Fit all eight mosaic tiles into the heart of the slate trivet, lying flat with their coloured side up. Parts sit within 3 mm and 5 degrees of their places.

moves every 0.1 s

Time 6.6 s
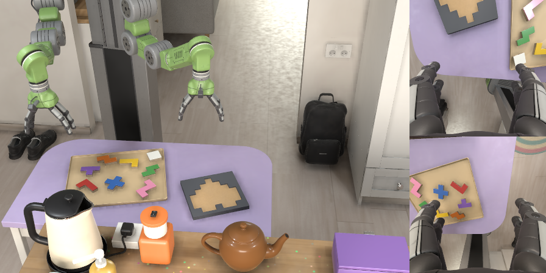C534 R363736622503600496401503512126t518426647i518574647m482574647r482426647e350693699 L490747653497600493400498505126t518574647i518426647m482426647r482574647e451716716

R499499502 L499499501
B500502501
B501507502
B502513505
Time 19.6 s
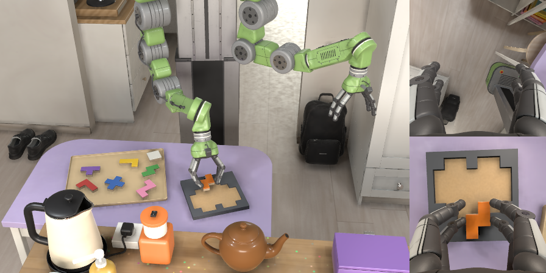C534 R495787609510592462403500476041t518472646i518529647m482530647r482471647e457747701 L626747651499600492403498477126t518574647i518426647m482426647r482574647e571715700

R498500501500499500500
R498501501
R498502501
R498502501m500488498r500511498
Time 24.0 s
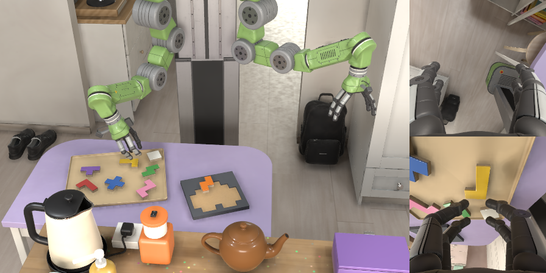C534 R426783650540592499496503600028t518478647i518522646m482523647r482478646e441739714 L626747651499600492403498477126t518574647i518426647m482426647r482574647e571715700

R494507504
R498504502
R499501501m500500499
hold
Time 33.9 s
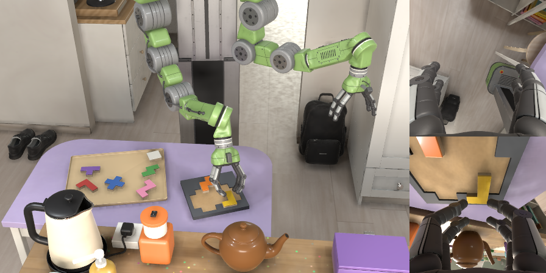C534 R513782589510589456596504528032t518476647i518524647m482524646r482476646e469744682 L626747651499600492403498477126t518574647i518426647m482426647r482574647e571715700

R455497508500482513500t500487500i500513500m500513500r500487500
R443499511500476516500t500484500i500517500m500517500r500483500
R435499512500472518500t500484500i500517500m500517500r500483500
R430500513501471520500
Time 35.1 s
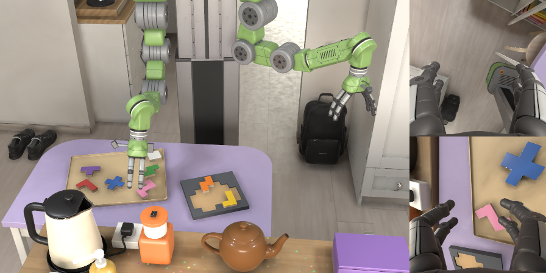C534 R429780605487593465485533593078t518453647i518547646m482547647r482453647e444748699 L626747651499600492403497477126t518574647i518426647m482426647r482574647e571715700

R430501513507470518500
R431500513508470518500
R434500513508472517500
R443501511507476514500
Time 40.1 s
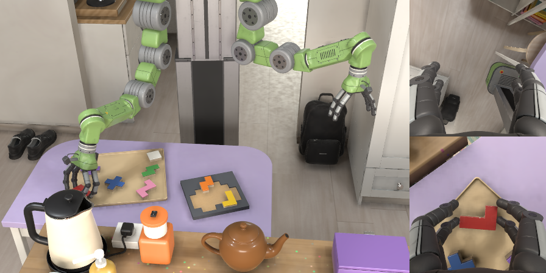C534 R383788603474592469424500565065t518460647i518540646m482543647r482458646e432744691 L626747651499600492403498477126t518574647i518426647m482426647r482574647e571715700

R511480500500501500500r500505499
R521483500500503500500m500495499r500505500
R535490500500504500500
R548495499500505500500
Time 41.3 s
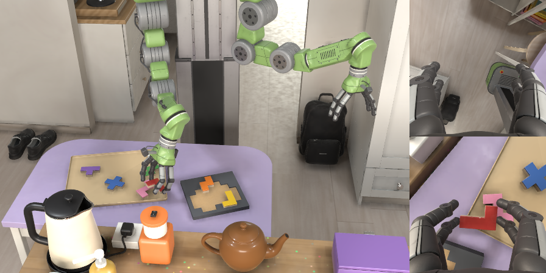C534 R452782600466591477444500583065t518460647i518541646m482542647r482458647e454743689 L626747651499600492403498477126t518574647i518426647m482426647r482574647e571715700

R569499499500508499500r500507500
R569498499500508499500r500508499
R569499499500507499500
R568500499500507499500m500492499
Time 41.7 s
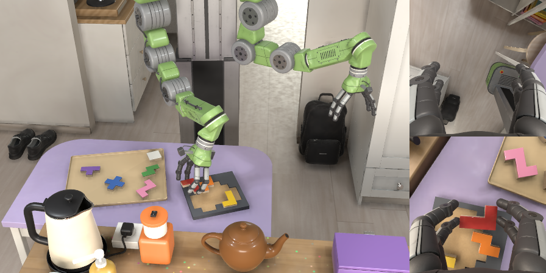C534 R479782600463591481453500588065t518460647i518541646m482542647r482458647e468737680 L626747651499600492403498477126t518574647i518426647m482426647r482574647e571715700

R566499499500507499500
R563499499500507499500m500491499r500509500
R554500499500506499500
R543501499500504499500m500491499
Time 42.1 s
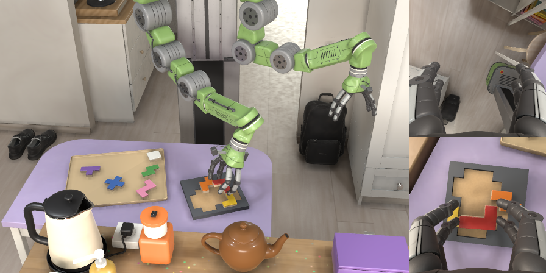C534 R505782599461591485463499593065t518460647i518541646m482542647r482458647e484726671 L626747651499600492403498477126t518574647i518426647m482426647r482574647e571715700

R528504500500503498500
R515507501r500510499
R505507501m500490499
R500504500
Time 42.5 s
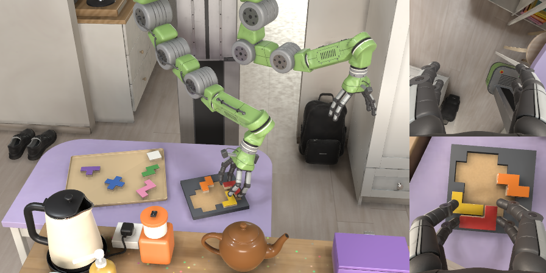C534 R514785599461591486465500594065t518460647i518541646m482542647r482458647e490721668 L626747651499600492403498477126t518574647i518426647m482426647r482574647e571715700

R499501500
hold
Rr500511498
Rm500490498
hold
Rm500489498
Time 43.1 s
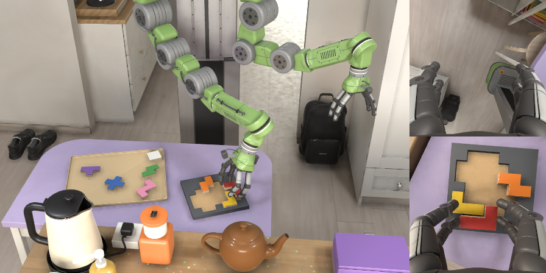C534 R514786599462591486465500594065t518460647i518541646m482542646r482459646e490721668 L626747651499600492403498477126t518574647i518426647m482426647r482574647e571715700

R498498501r500511499
R498498502
R498498502m500488499
hold
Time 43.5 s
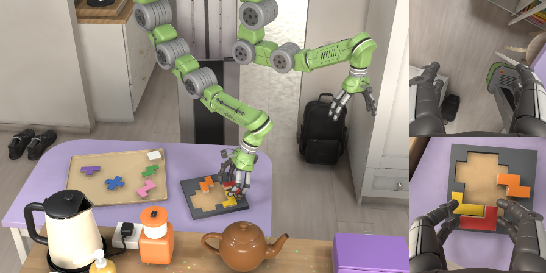C534 R514785599462591486465500594065t518460647i518541646m482542646r482459646e490722668 L626747651499600492403498477126t518574647i518426647m482426647r482574647e571715700

hold
Rr500512499
R500500501500500503500m500487499
R501501501500500507500
R502502501500499509500
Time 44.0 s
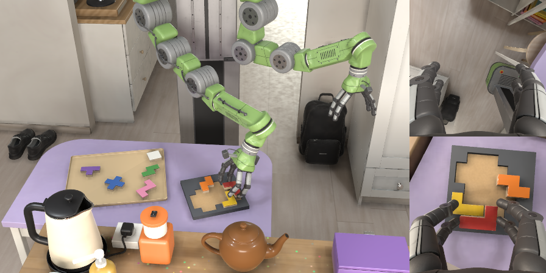C534 R514786599458589486465498594065t518460647i518541646m482542646r482459646e492719667 L626747651499600492403498477126t518574647i518426647m482426647r482574647e571715700

R502503502500499507500
R501503502500499504500m500487500e511477493
R499502502e506484496
Rr500513499e502493498
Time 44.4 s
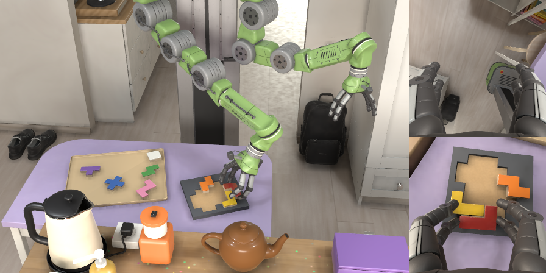C534 R515787599451586486464495593065t518460647i518541646m482542647r482459646e497710664 L626747651499600492403498477126t518574647i518426647m482426647r482574647e571715700

R498500502m500486499
hold
hold
hold
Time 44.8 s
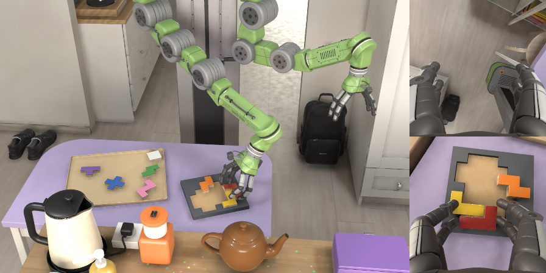C534 R515788599451586486464495593065t518460647i518541646m482541647r482458646e497710664 L626747651499600492403498477126t518574647i518426647m482426647r482574647e571715700

R499498502500500501500m500486498
Rr500514499e504487496
hold
Rm500486498
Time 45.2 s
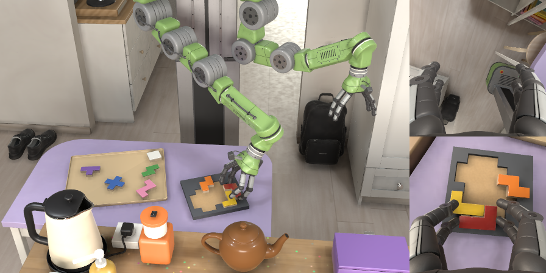C534 R515788599450586486464495593065t518460647i518541646m482541647r482458647e498707663 L626747651499600492403498477126t518574647i518426647m482426647r482574647e571715700

Rr500515499
hold
R498499502
hold
Rt500494500i500506500m500492499r500510500
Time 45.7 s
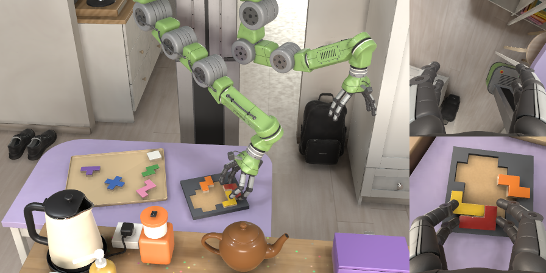C534 R515788599450586486464495593065t518460647i518541646m482541647r482458647e498707663 L626747651499600492403498477126t518574647i518426647m482426647r482574647e571715700

Rt500490500i500510500m500498499r500504500
Rt500491500m500499499r500502500
Rm500501500r500501500
Rm500501500r500499500
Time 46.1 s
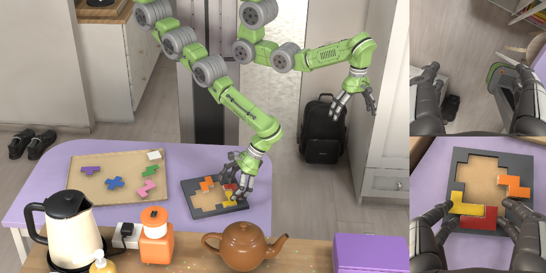C534 R515788599450586486464495593084t518450647i518550647m482544647r482458647e498707663 L626747651499600492403498477126t518574647i518426647m482426647r482574647e571715700

Rm500502500r500497500
Rm500504500r500496500
Rm500506500r500494500
Rr500494499
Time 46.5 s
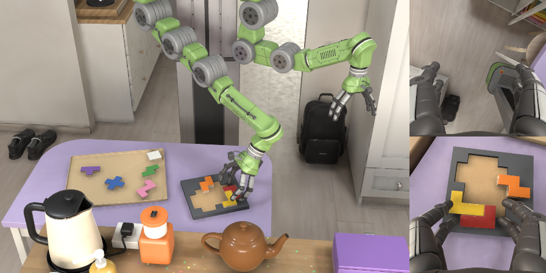C534 R515788599450586486464495593084t518450647i518550646m482548647r482453647e498707663 L626747651499600492403498477126t518574647i518426647m482426647r482574647e571715700

Rm500504500
hold
Rr500499500
R498498502
Re498504502
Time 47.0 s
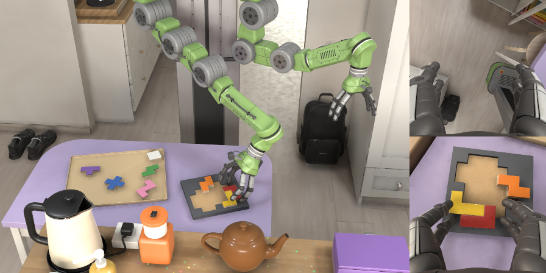C534 R515787599450586486464495593084t518450647i518550646m482551647r482449646e498707663 L626747651499600492403498477126t518574647i518426647m482426647r482574647e571715700

hold
R498498502
R498498502e500501501
Re500502501
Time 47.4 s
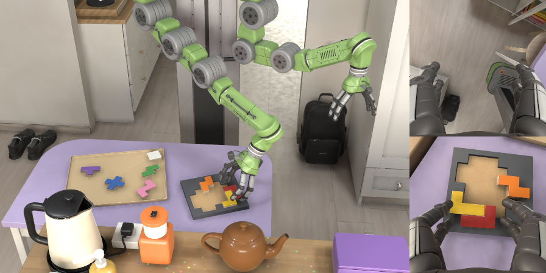C534 R515787599450586486464495593084t518450647i518550646m482551647r482449646e498708663 L626747651499600492403498477126t518574647i518426647m482426647r482574647e571715700

hold
hold
hold
R498496502e499505502
R498493502e496512504
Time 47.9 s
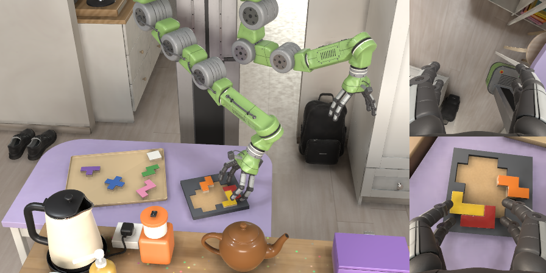C534 R515787599450586486464495593084t518450647i518550646m482551647r482449646e498710664 L626747651499600492403498477126t518574647i518426647m482426647r482574647e571715700

R495486503500501500500e492520507
R490481504500502500500e489523508
R478481506499504499500
R465484508499506498500t500503500i500497500m500497500r500503500
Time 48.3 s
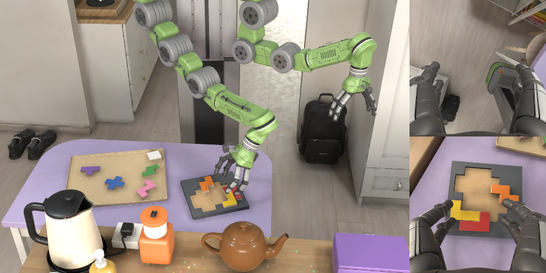C534 R509780600451586487468496595084t518450647i518550646m482551647r482449646e492721668 L626747651499600492403497477126t518574647i518426647m482426647r482574647e571715700

R450491511499509497500i500496500m500496500r500504500
R439495512499512497500t500503500i500496500r500504500
R433499513500513497500t500499500i500499500m500499500r500501500
R432499513500513498500t500501500i500496500m500496500r500504500
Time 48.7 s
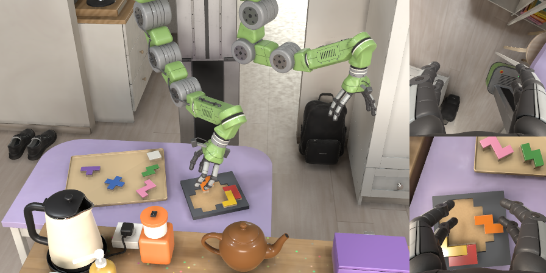C534 R484778605455589493483499599079t518452647i518547646m482547647r482453646e476734674 L626747651499600492403497478126t518574647i518426647m482426647r482574647e571715700

R431500514500513498500t500501500i500501500m500499500r500500501
R431500514499514498500t500501500i500501500r500499500
R431499513499514498500m500501500r500499500
R431499513500514499500m500501500
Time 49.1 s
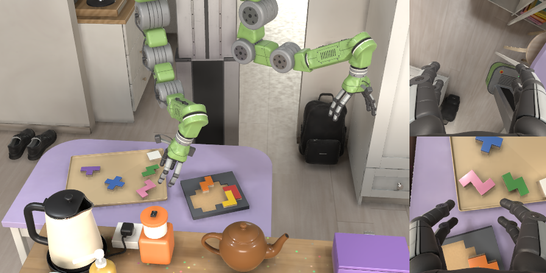C534 R456778611458591500503501600078t518453647i518547646m482546647r482453647e461740681 L626747651499600492403497477126t518574647i518426647m482426647r482574647e571715700

R430500513501513499500
R431500513500513499500
R432500513500514499500
R434501513500513500500
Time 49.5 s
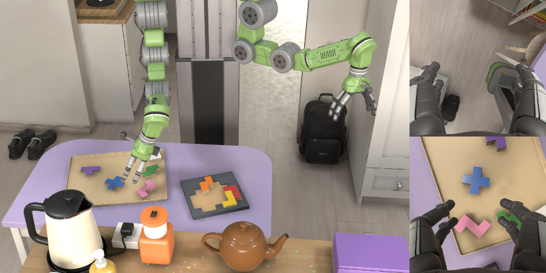C534 R427778616461592508522500597078t518453647i518547646m482546647r482453647e450742685 L626747651499600492403497477126t518574647i518426647m482426647r482574647e571715700

R440505512500512500500
R449509510500510500500
R465512507500507500500
R479513505500504500500
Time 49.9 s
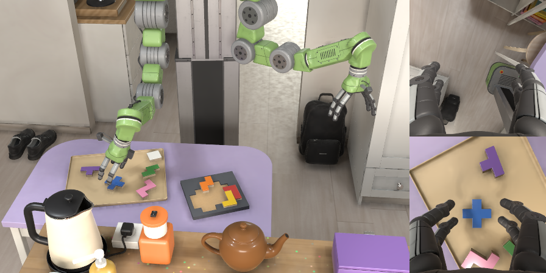C534 R409783620464592513535500594078t518453647i518547646m482546647r482453647e442744685 L626747651499600492403498477126t518574647i518426647m482426647r482574647e571715700

R491510503
R497505502
R499502501500500501500
hold
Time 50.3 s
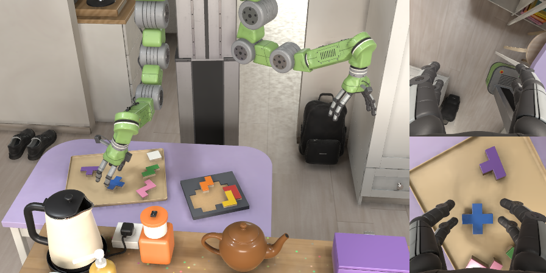C534 R407785620463592514536500593078t518453647i518547646m482546647r482453647e441746686 L626747651499600492403498477126t518574647i518426647m482426647r482574647e571715700

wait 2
R500499501
hold
R500501501
R500503500
R500506500
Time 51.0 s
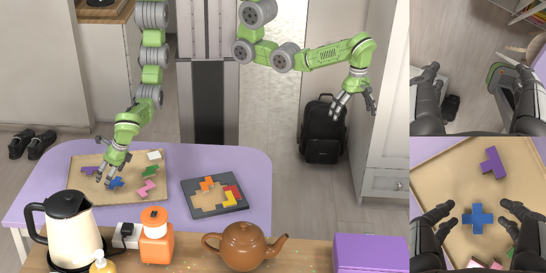C534 R407785620463592514535500593078t518453647i518547646m482546647r482453647e441746686 L626747651499600492403498477126t518574647i518426647m482426647r482574647e571715700

R501510500
R501512500
R500511500t500503500i500497500m500497500r500503500
R499508501t500505500i500495500m500495500r500505500
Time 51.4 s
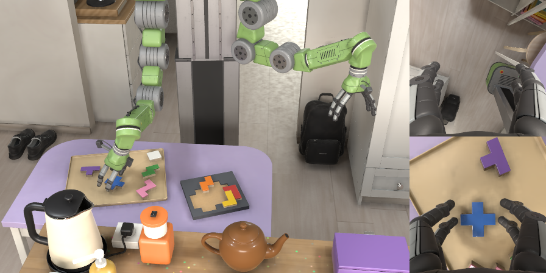C534 R408790620463592514535500593077t518453647i518547646m482546647r482454647e442747686 L626747651499600492403498477126t518574647i518426647m482426647r482574647e571715700

R499504501i500495500m500495500r500505500
R499501501t500500499i500499500m500499500r500501500
Rt500502500i500497500m500497500r500503500
hold
Rt500503500i500496500m500496500r500504500
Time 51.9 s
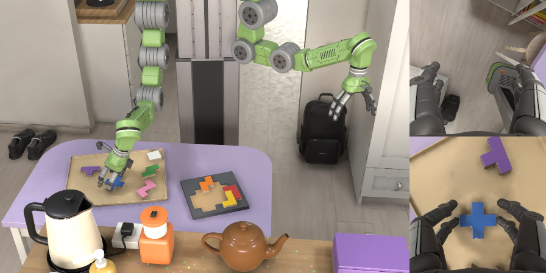C534 R408791620463592514535500594067t518458646i518541646m482543647r482457647e442748686 L626747651499600492403498477126t518574647i518426647m482426647r482574647e571715700

Rm500496500r500504500
Rt500501500
Ri500501500m500498500r500502500
Rr500503500
R500500501m500497500
R501501501r500504500
hold
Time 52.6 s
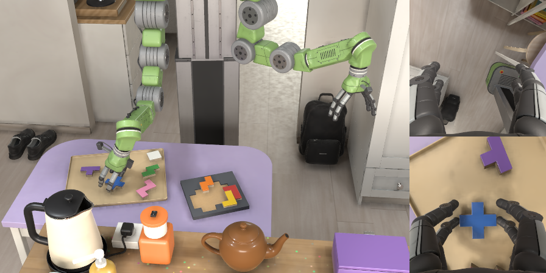C534 R408792620463592514535500593064t518460646i518540646m482542647r482458647e442748686 L626747651499600492403498477126t518574647i518426647m482426647r482574647e571715700

Rm500496500
Rr500505500
hold
R499499501m500495500
R499497501r500505499
R500491501500499500500m500494500r500506499
